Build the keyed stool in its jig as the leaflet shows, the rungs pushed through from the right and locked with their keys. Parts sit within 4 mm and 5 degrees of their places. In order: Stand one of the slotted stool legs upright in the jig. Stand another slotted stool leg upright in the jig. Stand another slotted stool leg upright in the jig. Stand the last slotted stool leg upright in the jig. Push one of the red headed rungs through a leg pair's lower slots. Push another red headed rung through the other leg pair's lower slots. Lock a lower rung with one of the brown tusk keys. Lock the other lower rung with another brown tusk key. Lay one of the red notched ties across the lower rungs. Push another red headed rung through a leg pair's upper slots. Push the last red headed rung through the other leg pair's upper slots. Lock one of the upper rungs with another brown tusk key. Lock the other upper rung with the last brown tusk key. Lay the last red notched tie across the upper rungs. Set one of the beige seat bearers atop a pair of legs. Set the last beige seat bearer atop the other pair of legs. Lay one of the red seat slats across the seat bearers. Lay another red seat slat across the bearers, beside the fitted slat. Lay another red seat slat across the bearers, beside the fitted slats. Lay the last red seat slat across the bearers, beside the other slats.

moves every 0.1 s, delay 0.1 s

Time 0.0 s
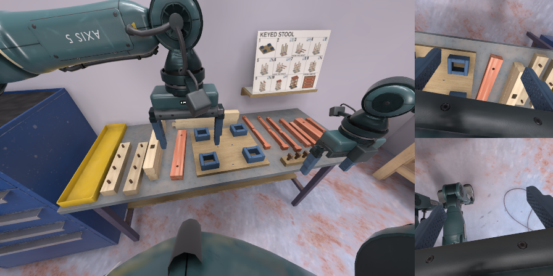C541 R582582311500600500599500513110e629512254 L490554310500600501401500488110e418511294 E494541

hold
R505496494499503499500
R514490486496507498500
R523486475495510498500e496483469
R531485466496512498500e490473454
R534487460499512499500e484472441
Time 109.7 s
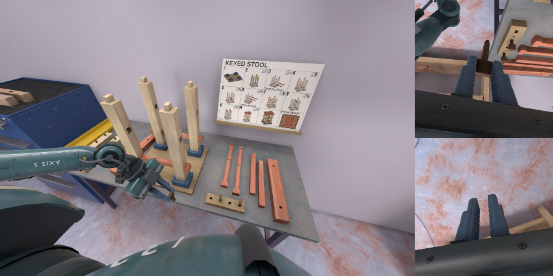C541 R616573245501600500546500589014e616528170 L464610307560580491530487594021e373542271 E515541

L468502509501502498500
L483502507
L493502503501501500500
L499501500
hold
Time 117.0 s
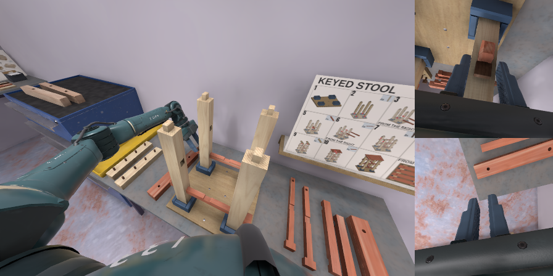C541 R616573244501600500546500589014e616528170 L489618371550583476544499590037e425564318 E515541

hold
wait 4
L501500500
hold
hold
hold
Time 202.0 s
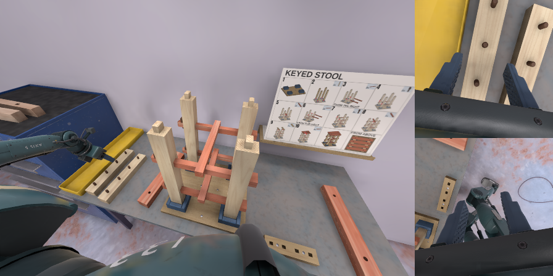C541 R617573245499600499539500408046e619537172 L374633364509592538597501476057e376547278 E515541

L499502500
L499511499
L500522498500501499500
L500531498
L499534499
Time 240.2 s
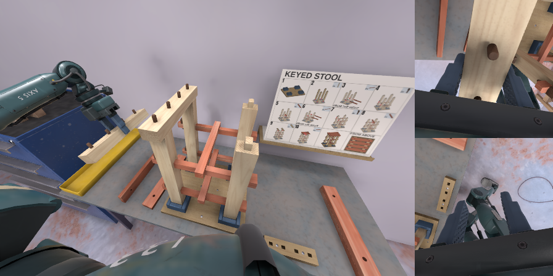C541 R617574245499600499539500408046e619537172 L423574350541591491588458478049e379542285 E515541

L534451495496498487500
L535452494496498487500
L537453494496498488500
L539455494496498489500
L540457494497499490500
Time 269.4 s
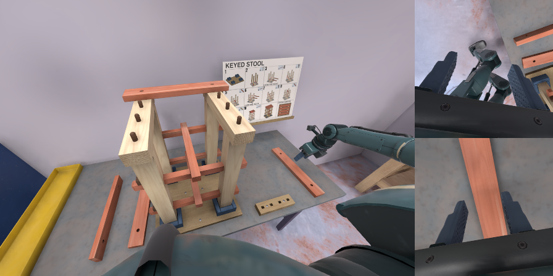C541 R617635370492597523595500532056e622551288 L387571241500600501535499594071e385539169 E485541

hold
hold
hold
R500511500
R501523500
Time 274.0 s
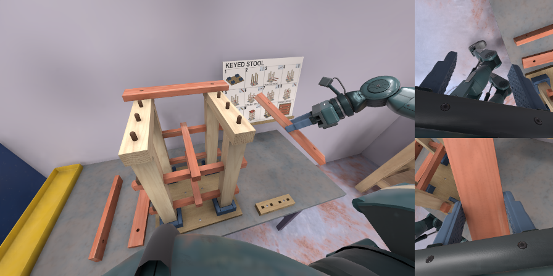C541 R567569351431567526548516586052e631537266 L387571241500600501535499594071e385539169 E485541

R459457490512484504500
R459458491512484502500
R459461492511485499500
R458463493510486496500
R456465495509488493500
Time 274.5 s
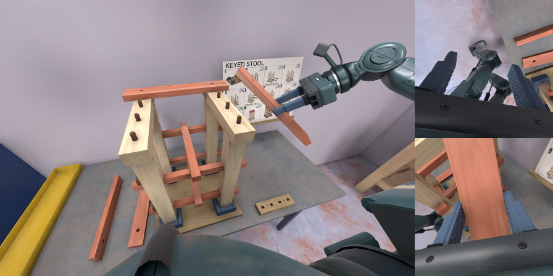C541 R546548346424562518522498598052e628538278 L387571241500600501535499594071e385539169 E485541

R455467496508489491500e477497547
R454469496506489489500e470492553
R453472497505490487500e462486555
R452477498503490485500e453478554
R451479498502490484500
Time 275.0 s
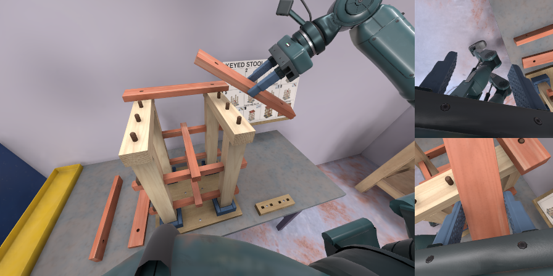C541 R522533344436576512501485599052e610533305 L387571241500600501535500594071e385539169 E485541

R451482497500491483500
R450485497498491482500
R448489498497491482500
R448495498496491484500
R448504497496490486500e434478513
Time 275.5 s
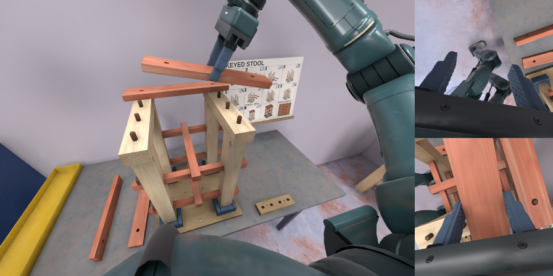C541 R496526342463593500480492598052e575517321 L387571241500600501535499594071e385539169 E485541

R452513497496491488500e442486507
R466521498497494491500
R481524499498498495500
R493516500
R499506500500501500500
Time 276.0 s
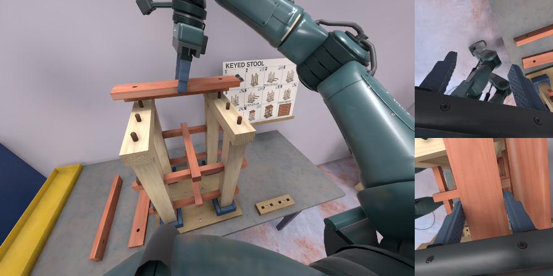C541 R481536341477597492471500596052e557516324 L387571241500600501535499594071e385539169 E485541

hold
hold
R501503500
R501507499
R501509499
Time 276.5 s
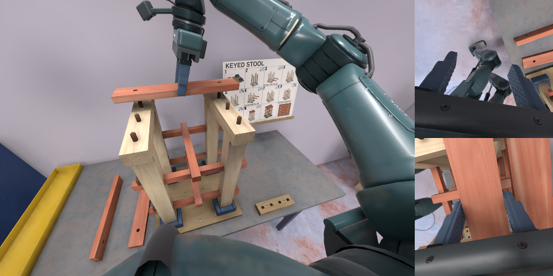C541 R481537341476597493471500596052e558517324 L387571241500600501535499594071e385539169 E485541

R500509500
R500511500
R500513500
R500513499
R500511499
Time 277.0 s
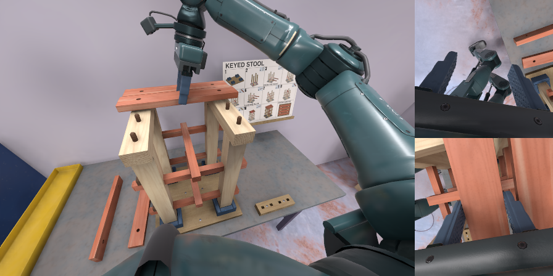C541 R481544341476597493471500596052e560521325 L387571241500600501535499594071e385539169 E485541

R500506500
R500506500
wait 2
R500503500500500500500
R500501500500500500510
R500501500500500500509
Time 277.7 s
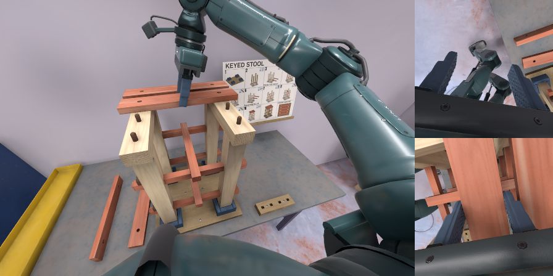C541 R481544341476597493471500596053e560521325 L387571241500600501535499594071e385539169 E485541

hold
hold
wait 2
R500485500 L506509511500500500503e495493508
R501470499 L512518522e488490517
R507460496e498476493 L518526532499502500500e481492530
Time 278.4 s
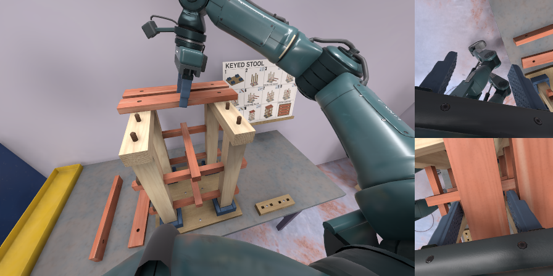C541 R481540341476597493471500596061e559518324 L388574244500600500535500594074e383537173 E485541

R516462492501500501500e513473489 L521530537499505500500
R532474486501501502500e534483489 L524533541500510500500
R544489480501501503500e548498491 L524533542500513501500
R551502478501501503500e556510490 L524532542500516501500
R552507478501501503500 L524532542500518500500
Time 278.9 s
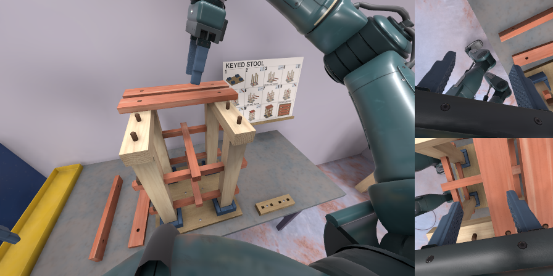C541 R495527335473596495473497596061e576512320 L399590264499600499548502587074e370539199 E485541

R551511478501502501500 L523532541501519500500
R551513477501503500500 L523532541501520500500
R552515478501503499500 L524532542501521500500
R552517479500503499500 L524532542500521500500
R552519480500503498500 L523532542501521500500
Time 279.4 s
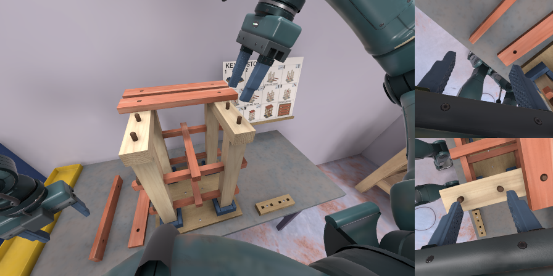C541 R522533324471596499477494597061e602522309 L411606286498600499576502565074e369549228 E485541

R552520480500503498500 L523532542501521499500
R551522481500503497500 L523532542501521499500e516516545
R551524481499503496500 L523533542501521500500
R550525483499503495500 L522532542502520500500
R549526483499504494500 L521533539501518500500
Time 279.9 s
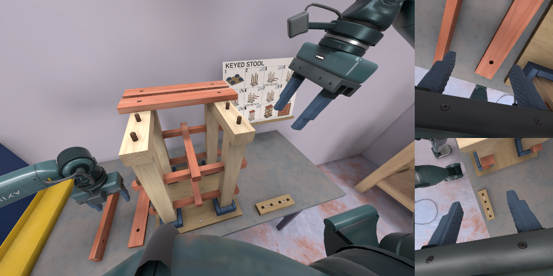C541 R549544314475597501482494598061e623532288 L422623308499600500594501533074e378558252 E485541

R549528484499504493500 L517529532501513500500
R549529485499504493500 L512524523501507500500
R548530485498503492500 L505514512
R547532485498504491500
R545534486499504491500 L499500501501500500500
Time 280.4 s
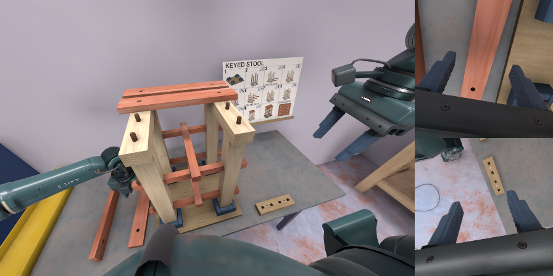C541 R574559307487599500488498599061e632540260 L429635320499600501598501518074e385564261 E485541

R543534486499504491500e503501447
R536527485499504492500e498491451
R525518485500504493500e496486461
R513509490e496489477
R505503497e498495492
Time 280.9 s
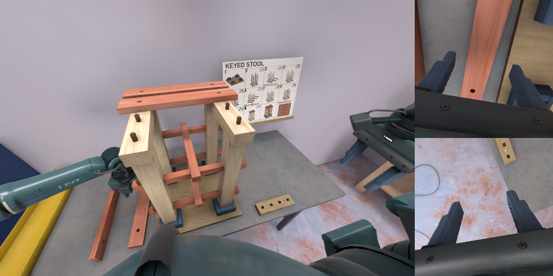C541 R592573300500600500496500600061e632537238 L429635320499600501598501518074e385564261 E485541

hold
hold
hold
hold
L500511499
L500523499
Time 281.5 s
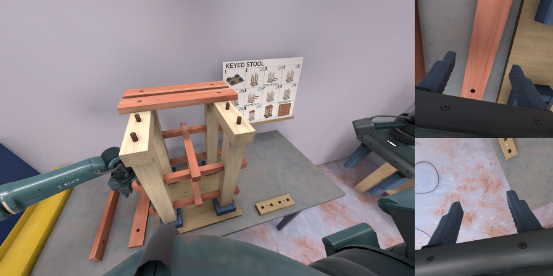C541 R593573300501600500496500600061e632536238 L429635320499600501598501518074e385564261 E485541

L500531498
L500532499500501499500
L500531499
L499528500
L500521500
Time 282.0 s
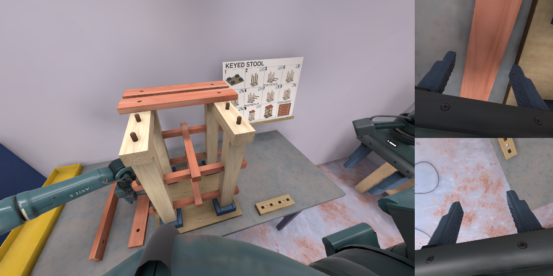C541 R593573300501600500496500600061e632536238 L429651320500600501599500517074e389571261 E485541

L500515500
hold
L500503500
hold
L500500500500500500460
L500500500500500500460
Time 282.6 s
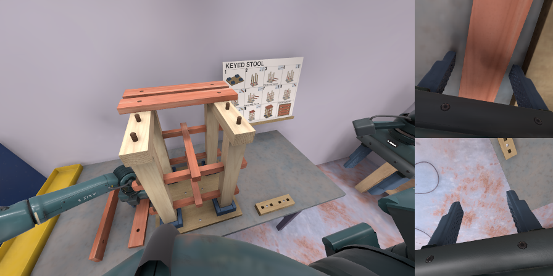C541 R593573300501600500496500600061e632536238 L429656320500600501599500517074e390573261 E485541

L500500500500500500460
L500500500500500500460
L500500500500500500460
L500500500500500500490
L500500500500500500490
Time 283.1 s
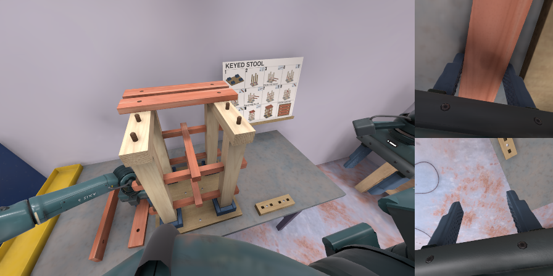C541 R593573300501600500496500600061e632536238 L429656320500600501599500517052e390573261 E485541

L500500500500500500490
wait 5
L500488500
L500474500
L500461500
L500455497
L500449494500498498500
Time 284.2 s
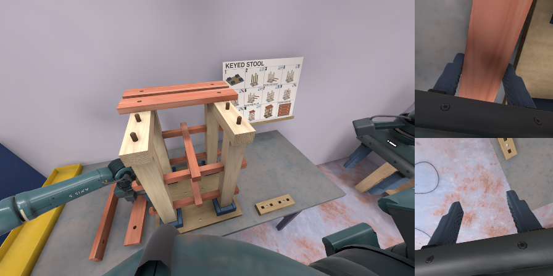C541 R593573300501600500496500600061e632536238 L429642319500600501599500517052e386567260 E485541

L499445490500497497500e482475489
L498444486500495496500e481474485
L499444482500493494500e481477480
L499446479500490492500e482479476
L498446477500489491500e482480472
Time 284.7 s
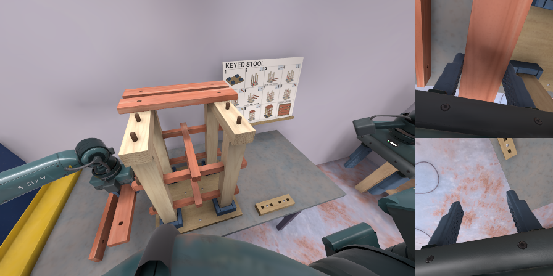C541 R593573300501600500496500600061e632536238 L428614311509600503596491527052e377555251 E485541

L498446476499488490500e483480470
L498446476499486489500e485480469
L499445477498484488500
L500445478497484487500
L501444481496483487500
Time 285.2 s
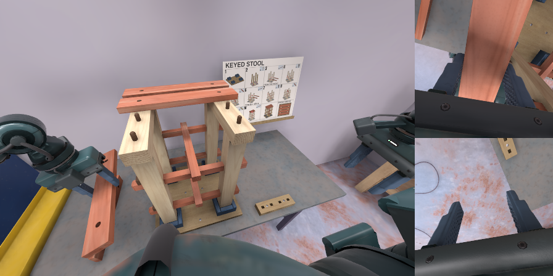C541 R593573300501600500496500600061e632536238 L428585299527596506582474551052e370545235 E485541

L502443484495482487500
L505442489494480489500
L508441494493479490500
L513442500491479492500
L517444505490479495500e507479527
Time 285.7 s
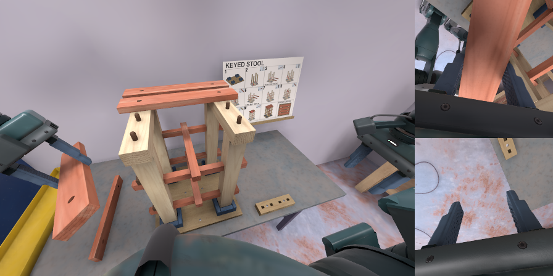C541 R593573300501600500496500600061e632536238 L431556293542590509553468578052e369538233 E485541

L522448511490480499500e512473537
L526451515490480502500e517469542
L531458519490480504500e525464546
L535461523491480507500e532461547
L539468525492481509500e540458545
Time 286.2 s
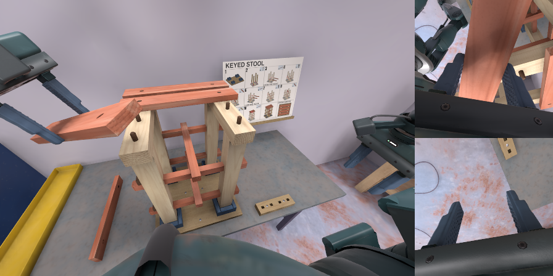C541 R593573300501600500496500600061e632536238 L445532302535593507522485596052e379521255 E485541

L542474526492482511500e545452535
L544481526493483511500e550446525
L546486526495484512500e556445517
L547493526496484512500e562451514
L547501526497485512500e566462513
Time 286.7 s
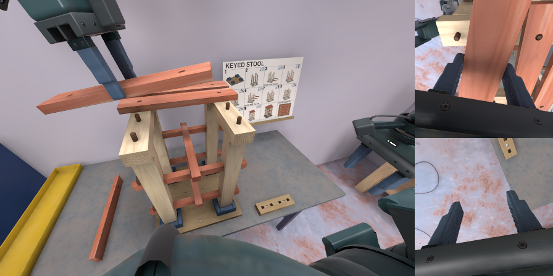C541 R593573300501600500496500600061e632536238 L468523315513599502493499600052e407495269 E485541

L546512525498485511500e565476514
L542521521499486509500e556492516
L530527514499491506500e536502514
L517528508499496503500
L506519503
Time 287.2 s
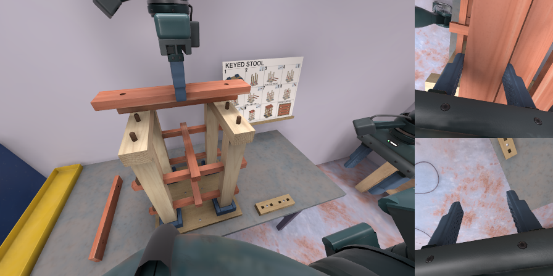C541 R593573300501600500496500600061e632536238 L486533325498600500473500596052e431490276 E485541

hold
L500500500
hold
L500500500
hold
L500501500
L501504500501499499500
